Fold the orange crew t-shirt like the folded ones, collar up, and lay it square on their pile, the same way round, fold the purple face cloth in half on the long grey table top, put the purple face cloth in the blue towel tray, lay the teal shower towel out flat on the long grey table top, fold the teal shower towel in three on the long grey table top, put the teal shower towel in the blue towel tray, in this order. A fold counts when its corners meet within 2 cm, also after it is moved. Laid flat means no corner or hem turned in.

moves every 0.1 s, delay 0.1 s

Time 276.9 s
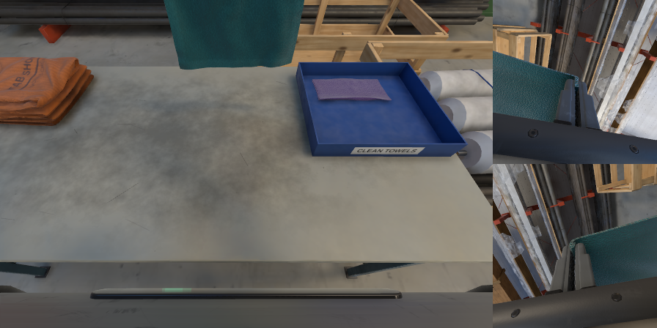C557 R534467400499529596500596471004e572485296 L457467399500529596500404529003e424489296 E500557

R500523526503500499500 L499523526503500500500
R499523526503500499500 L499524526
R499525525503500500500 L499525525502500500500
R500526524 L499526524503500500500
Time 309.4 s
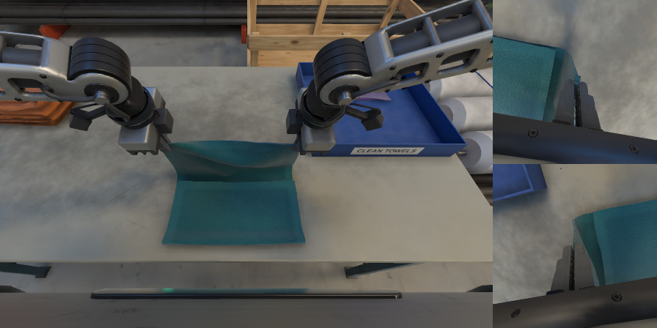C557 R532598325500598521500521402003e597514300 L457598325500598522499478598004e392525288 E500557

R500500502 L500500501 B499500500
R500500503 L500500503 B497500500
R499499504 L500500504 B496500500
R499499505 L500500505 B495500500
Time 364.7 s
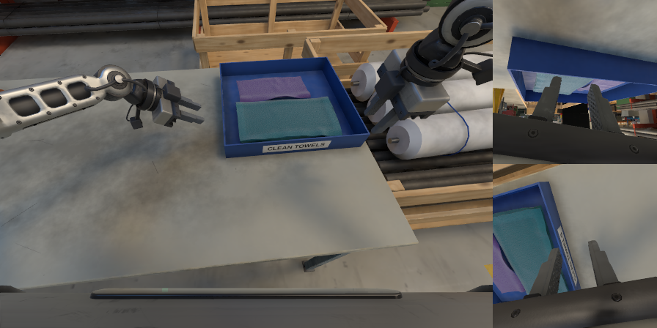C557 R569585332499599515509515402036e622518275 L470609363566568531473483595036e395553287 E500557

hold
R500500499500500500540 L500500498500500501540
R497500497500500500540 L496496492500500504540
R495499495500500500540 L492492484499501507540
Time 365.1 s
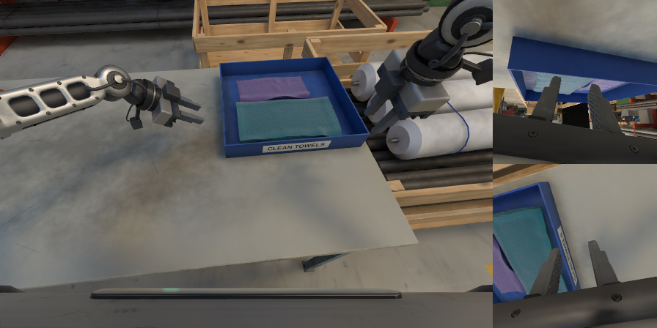C557 R569585331499599515509515402062e622518275 L470609362566569531474483595066e394552287 E500557

R492498493500500500535 L489488476498501511534e486475493
R490498492 L486485470497501513500
R490498491 L485483468496501514500
R490498491 L485485468496501515500
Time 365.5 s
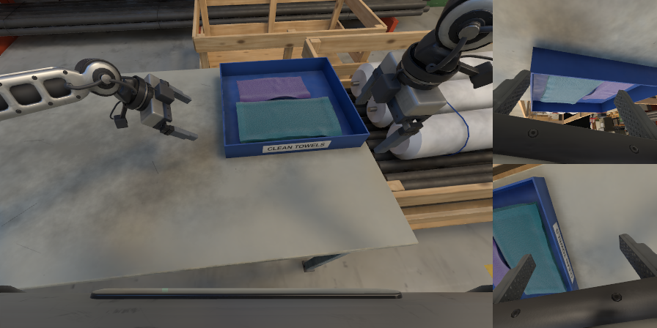C557 R565585328499599515509515402110e621518276 L464604351553580528478482596110e388541282 E500557

R490498491 L485484468497501515500
R489499491 L485484468497501514500
R489499491 L484483468496501514500
R490499491 L484483468496501515500
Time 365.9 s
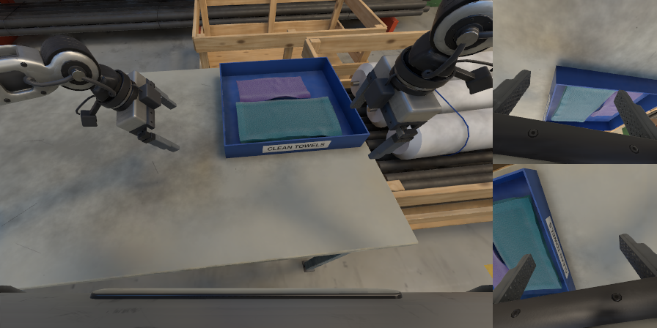C557 R561584324499599515509515402110e620517277 L457596336535591523483482597110e383535277 E500557

R490498491 L485483468497501515500
R490498491 L485483468497501514500
R490499491499500500500e495494505 L484483468496501514500
R490499492 L485484469496501514500
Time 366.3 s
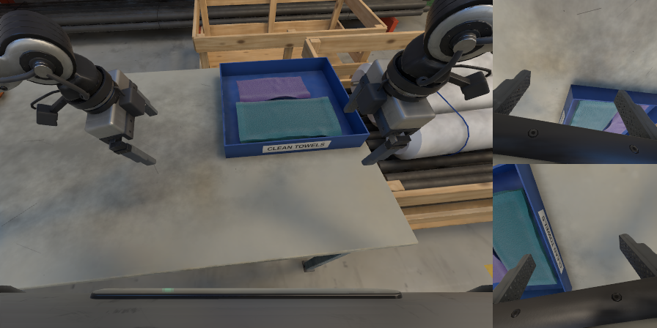C557 R556583320499599515509515402110e619515279 L450589322514597519488482598110e381530273 E500557

R492499493 L489487476497501512500
R494499495 L492490483498501508500e501491500
L496495491498500504500
hold
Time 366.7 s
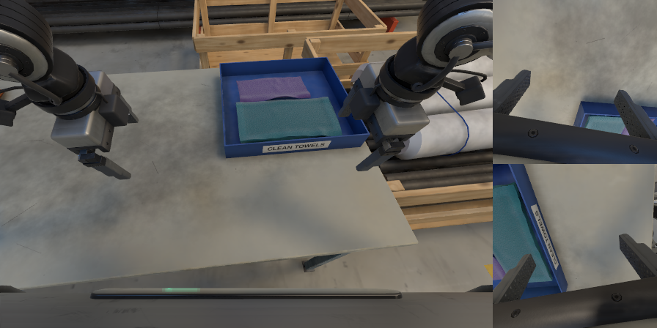C557 R553583318499599514509514401110e618514280 L446583312499599516491484598110e381527273 E500557

hold
hold
hold
hold
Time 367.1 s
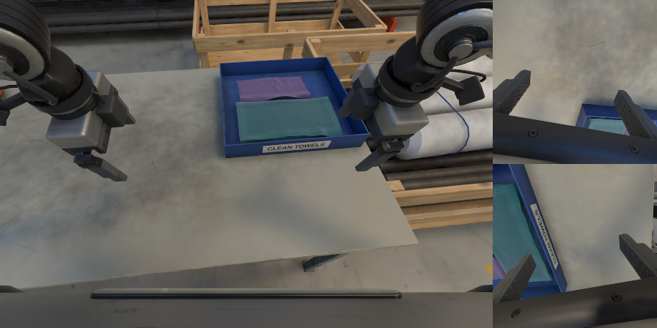C557 R553583318499599514509514401110e618514280 L446583312499599515491485598110e381527273 E500557

hold
hold
hold
hold
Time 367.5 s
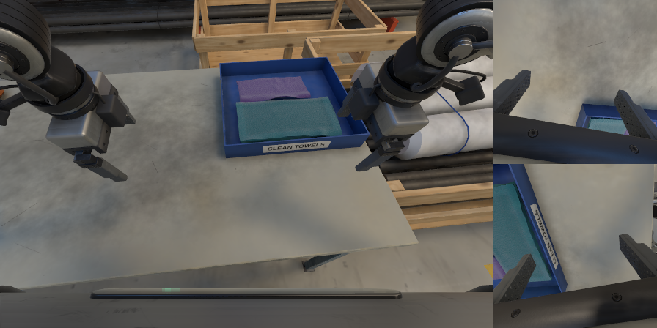C557 R553583318499599514509514401110e618514280 L446583312499599515491485598110e381527273 E500557

hold
hold
hold
hold
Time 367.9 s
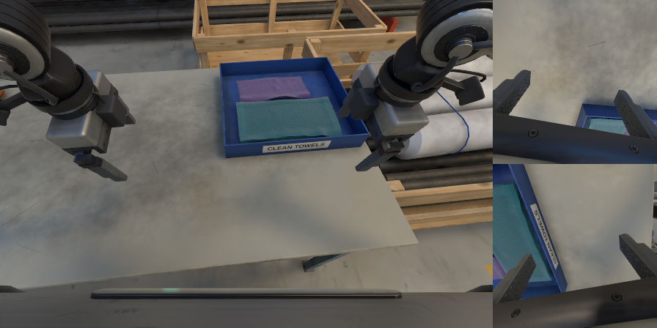C557 R553583318499599514509514401110e618514280 L446583312499599515491485598110e381527273 E500557

done
